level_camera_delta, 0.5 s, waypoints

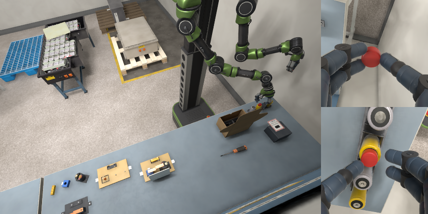R 722 1082 772, 0 100 0, -64 0 77, 26, tips 0 -22 145, 12 21 146, -12 21 147. L 980 949 984, 13 97 -22, 87 0 49, 15, tips 0 15 146, 12 -17 147, -12 -18 147. Base. Camera 1196, -6 82 58, 100 7 0

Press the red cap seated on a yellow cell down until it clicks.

R491507512500500500500t500500500i500499500m500500500 L500500500500500500485t500494498i500508498m500504499 B500500500
